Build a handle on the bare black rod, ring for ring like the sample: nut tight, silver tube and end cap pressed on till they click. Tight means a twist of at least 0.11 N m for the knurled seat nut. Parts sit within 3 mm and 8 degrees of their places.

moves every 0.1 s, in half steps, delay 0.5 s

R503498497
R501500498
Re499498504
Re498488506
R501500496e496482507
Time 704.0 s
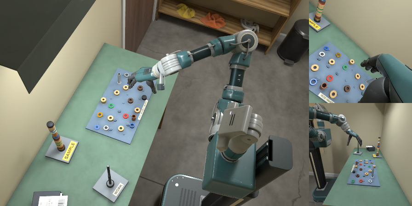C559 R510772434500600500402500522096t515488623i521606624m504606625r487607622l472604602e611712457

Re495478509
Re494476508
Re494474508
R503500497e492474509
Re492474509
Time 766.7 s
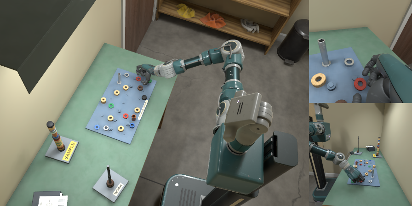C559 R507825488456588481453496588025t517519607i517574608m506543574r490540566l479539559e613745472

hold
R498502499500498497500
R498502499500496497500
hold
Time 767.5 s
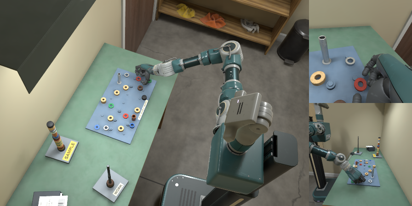C559 R507827488460589479449497586025t517519607i517574608m506543574r490540566l479539559e612746472

R500500500
R500502500501498498500
R500502500501498498500
R500502500500496497500
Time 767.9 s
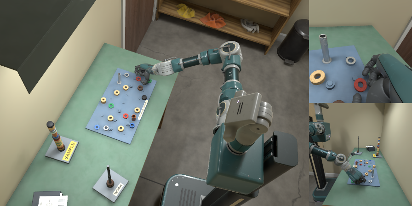C559 R506827489461590478447497585025t517519607i517574608m506543574r490540566l479539559e612747472

R500502500500496497500
hold
R501502498501498498500
R500502500501496498500
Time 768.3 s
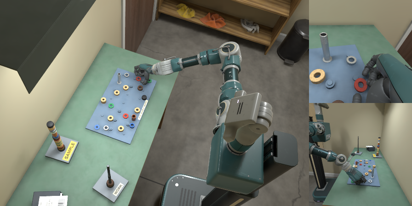C559 R506828489463590478445498584025t517519607i517574608m506543574r490540566l479539559e612748472

R498504499500496497500
R498504499
R500506500
R500508503
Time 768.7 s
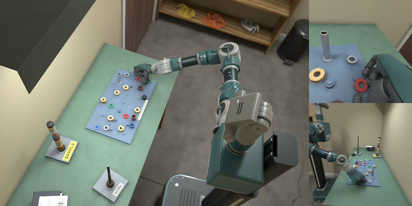C559 R506829489465591477443499582025t517519607i517574608m506543574r490540566l479539559e611749472

R500510503
R499508502
R503498497
Rt499501500
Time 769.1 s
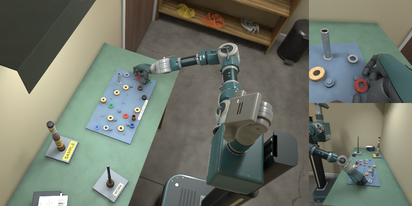C559 R505830490467591476442500581025t517519607i517574608m506543574r490540566l479539559e610750472

hold
hold
hold
hold
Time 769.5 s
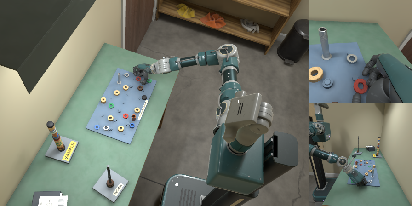C559 R505831491467591476442500581025t517519606i517574607m506543574r490540566l479539559e610752472

R501502496
R501504496
Ri499500501
Rt500499500
